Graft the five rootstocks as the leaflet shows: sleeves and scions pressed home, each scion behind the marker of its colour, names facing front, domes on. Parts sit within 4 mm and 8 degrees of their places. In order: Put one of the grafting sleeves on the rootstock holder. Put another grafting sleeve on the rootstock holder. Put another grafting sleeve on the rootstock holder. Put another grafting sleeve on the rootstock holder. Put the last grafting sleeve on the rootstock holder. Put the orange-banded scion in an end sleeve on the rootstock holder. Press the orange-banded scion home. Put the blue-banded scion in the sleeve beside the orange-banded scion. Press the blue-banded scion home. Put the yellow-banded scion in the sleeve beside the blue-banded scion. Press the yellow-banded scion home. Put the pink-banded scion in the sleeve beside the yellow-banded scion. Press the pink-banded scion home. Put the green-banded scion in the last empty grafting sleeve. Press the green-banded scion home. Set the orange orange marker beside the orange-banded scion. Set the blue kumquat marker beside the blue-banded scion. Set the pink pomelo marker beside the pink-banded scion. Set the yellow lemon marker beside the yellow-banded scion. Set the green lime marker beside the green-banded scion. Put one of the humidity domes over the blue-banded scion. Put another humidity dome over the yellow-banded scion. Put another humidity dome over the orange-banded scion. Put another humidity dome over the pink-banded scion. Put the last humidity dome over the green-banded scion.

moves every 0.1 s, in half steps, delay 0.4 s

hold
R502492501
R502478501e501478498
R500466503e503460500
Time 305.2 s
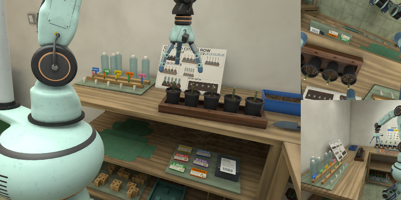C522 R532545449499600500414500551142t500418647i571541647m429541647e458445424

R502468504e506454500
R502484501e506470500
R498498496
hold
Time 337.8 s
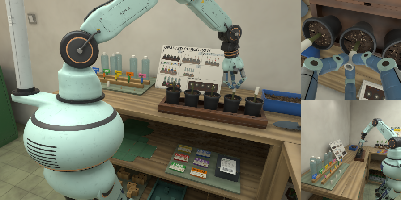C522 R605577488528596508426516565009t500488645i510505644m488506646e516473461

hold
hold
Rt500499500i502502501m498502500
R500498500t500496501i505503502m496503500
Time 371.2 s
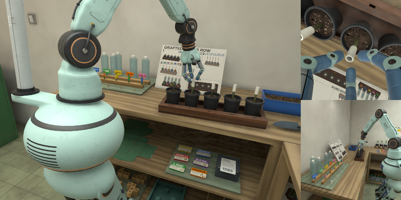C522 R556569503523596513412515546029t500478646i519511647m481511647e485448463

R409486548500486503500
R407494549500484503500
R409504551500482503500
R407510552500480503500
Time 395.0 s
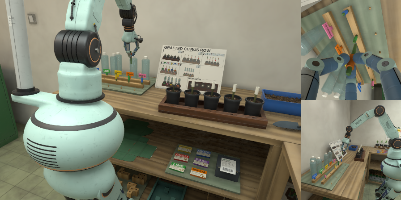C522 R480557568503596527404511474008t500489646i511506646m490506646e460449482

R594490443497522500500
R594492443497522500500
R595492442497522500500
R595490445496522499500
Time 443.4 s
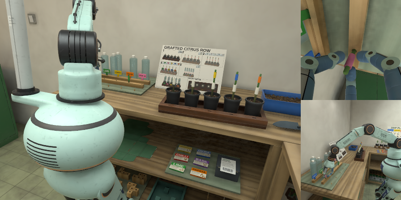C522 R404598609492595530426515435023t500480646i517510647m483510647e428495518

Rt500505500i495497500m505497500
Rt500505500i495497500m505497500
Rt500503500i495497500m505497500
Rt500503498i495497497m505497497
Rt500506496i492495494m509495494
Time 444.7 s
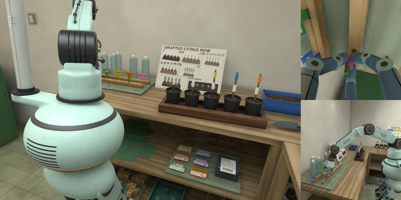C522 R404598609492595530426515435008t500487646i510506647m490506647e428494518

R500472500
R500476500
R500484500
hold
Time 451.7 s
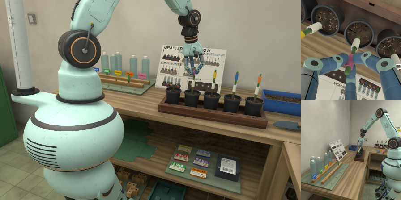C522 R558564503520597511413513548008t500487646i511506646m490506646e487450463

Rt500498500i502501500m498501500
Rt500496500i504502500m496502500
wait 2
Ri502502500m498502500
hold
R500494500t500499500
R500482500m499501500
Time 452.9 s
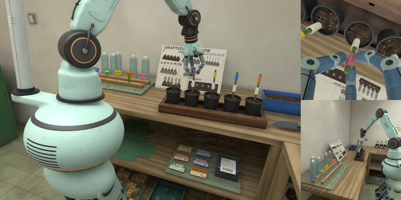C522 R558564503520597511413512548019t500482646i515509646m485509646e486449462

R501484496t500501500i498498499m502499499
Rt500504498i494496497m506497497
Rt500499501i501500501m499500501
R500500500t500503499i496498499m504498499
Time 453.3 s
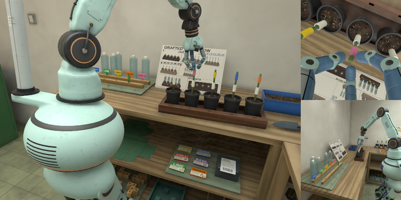C522 R558556503520597511413513548018t500482646i515509646m486508646e483447460

Rt500501502i500500503m500500503
Rt500502501
Rt500502502i499500502m501500502
Rt500504500i496498500m504498500
Rt500505500i495497500m505497500
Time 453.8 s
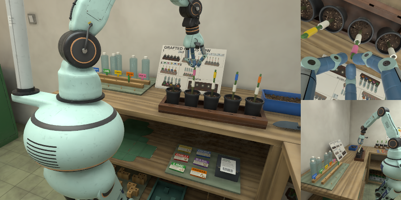C522 R559555502520597511413512548008t500486645i510505644m490506644e483446460

Rt500505500i495497500m505497500
Rt500505500i496498500
Rt500505500
R500506500t500505498i493496496m507496496
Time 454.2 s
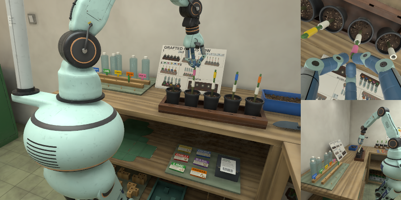C522 R559555502520597511413512548004t500489647i508505647m492505647e483446460

R500512500t500505497i492495496m508495496
R500516500
R500516500
R500520500
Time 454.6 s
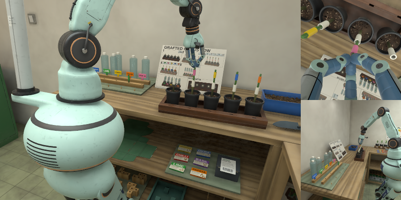C522 R559555502520597511413513548000t500492648i507504648m493504648e483446460

R500522500t500508497i490496495m511496495
R500522500t500508496
hold
hold
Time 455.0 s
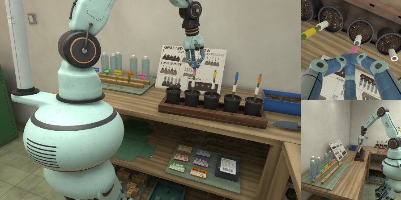C522 R559557502521597511413513548000t500492647i506501647m493501647e484447460

hold
hold
R501508498
R500490500
R497470503499498502500
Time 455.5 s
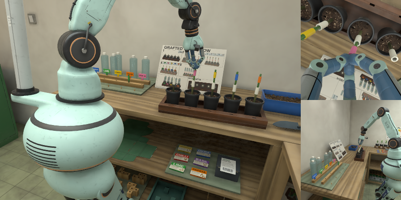C522 R558557502521597512413513548000t500491647i505500647m493500647e484447460

R491452508
R472448521500498500500t500503497i496499496m505499496
R456454536501496498500t500493499i506505498m495504498
R438464550501494498500t500487500i513508499m488508499
R425476559500492500500t500488500i513508500m488508500
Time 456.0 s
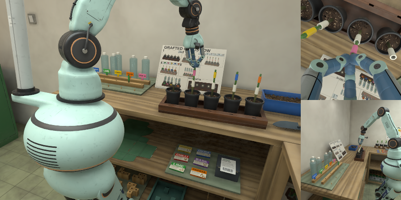C522 R558553503520597511413513547000t500492647i505502648m494502648e481445459

R418492564502492501500
R420510563502492501500t500497500
R420522563503490500500
R418532561503488500500
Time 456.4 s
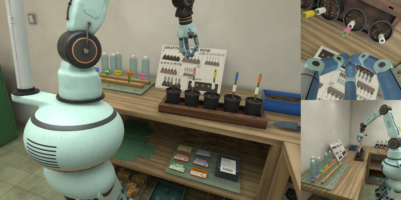C522 R547543511521597512411514544014t500483647i512507646m488506646e471441458

R421536561503488500500
R421540561503488500500
R421538561503490500500
R422536560503490500500
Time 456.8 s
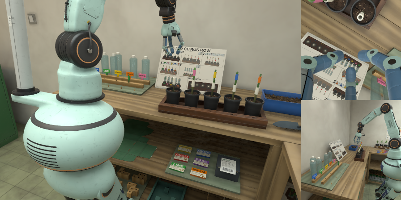C522 R529546525521597515408514538028t500478647i519511647m481511647e466441461

R421534561503488500500
R422532562503488500500
R423534565503488500500
R425536565503488500500
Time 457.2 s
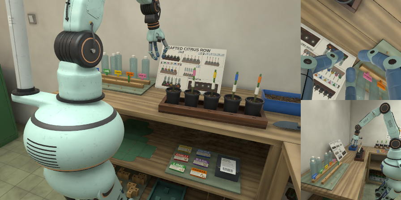C522 R511554538520596517406514531028t500478647i519511647m481511647e463443468

R427540566503490500500
R428542568503490500500
R431546565503490500500
R434550564503490500500
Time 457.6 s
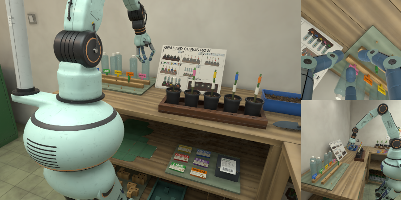C522 R495562552520596520404515522028t500478647i519511647m481511647e460447477

R441554562503492500500
R449554556503494500500
R462550547503494500500
R473546537
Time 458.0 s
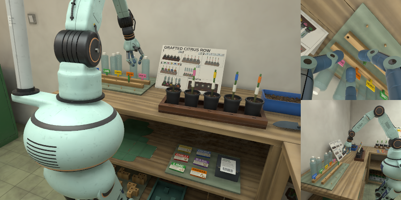C522 R479571566519596523402516515028t500478647i519511647m481511647e456455490

R488536524502498501500
R495526515
R500514506
hold
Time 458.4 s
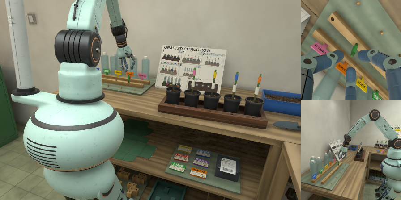C522 R469583578518595525402516511028t500478647i519511647m481511647e453464500

hold
R500500500
R500502500t500501499i499500499m502499499
R503510505t500505499i494497498m506497498
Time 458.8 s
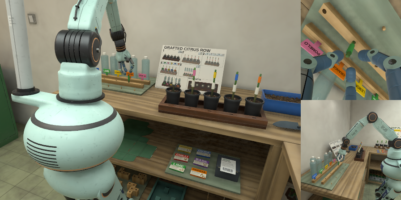C522 R468587581517595525402515510028t500478647i519511647m481511647e453467503

R506518511t500501500i499500500m501500500
R510528513t500503499i496498499m504498499
R508532512t500499501i501501501m498501501
R506532508i501500501
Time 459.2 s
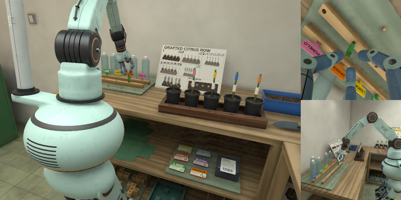C522 R468588581517595525402515510025t500479646i518510646m483510646e453468503

R505528504t500499501m498501501
R502520504
R500514503
R500508500
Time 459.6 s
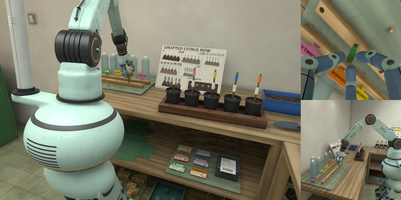C522 R469595583517595525402515510022t500480647i516510646m484510646e454473507

hold
hold
Rt500506500i495497500m505497500
hold
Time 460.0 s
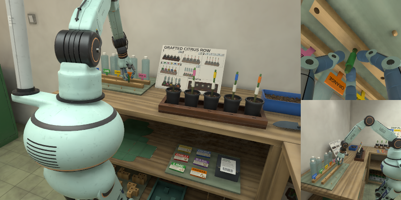C522 R470598584517595525402515510024t500480647i517510647m483510647e454475509

Rt500506500i495497500
Rt500506500i495497500m505497500
Rt500506500i495497500m505497500
Rt500504500i497498500m503498500
Rt500503498i495497497m505497497
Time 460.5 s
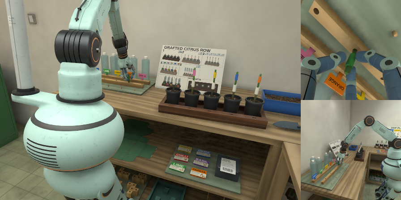C522 R470598584517595525402515510015t500485647i514508647m486508647e455475509

Rt500507496i491495494m509495494
Rt500509494i488493492m512493492
R500496500
R500490500
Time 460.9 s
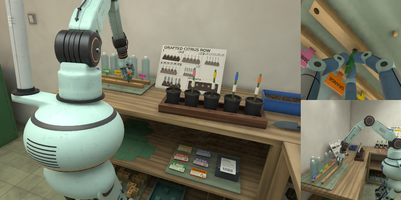C522 R470598584517595525402515510010t500488648i512506648m488507648e455475509

R500482500i489495494
R500478500
R500474500
R500470500
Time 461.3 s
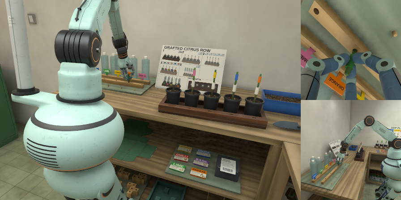C522 R470597584517595525402515510008t500489646i511505646m489506647e454474508

R500472500
R500480500
R499490502
R500496500
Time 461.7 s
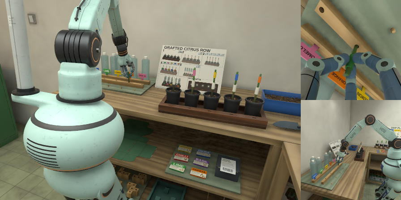C522 R470592584517595525402515510008t500489646i511506647m489506647e454471506

hold
hold
R501486498
R507468492
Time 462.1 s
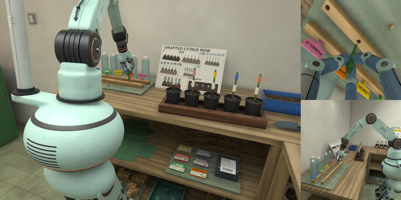C522 R470589584517595525402515510008t500489646i511506647m489506646e454470505

R518454479500502500500
R531444464
R545440451499504502500
R555440439499506502500
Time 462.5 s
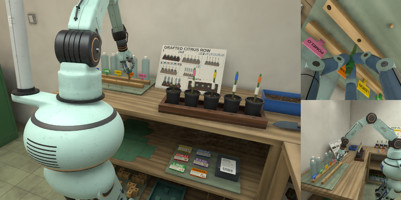C522 R470585583517595525402515510008t500489646i511506647m489506646e454467503

R560444430497506500500
R563448427497508500500
R566454427497508503500
R567456426497508503500
